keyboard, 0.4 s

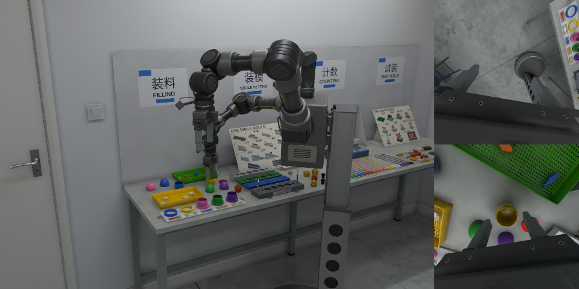R -43 798 2110, 0 100 0, 38 0 93, 66. L -45 374 1298, 0 100 0, 27 0 96, 110. Base. Camera 1660, 0 28 96, 100 0 0

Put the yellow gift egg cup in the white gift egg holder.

R> d1 f14 s1
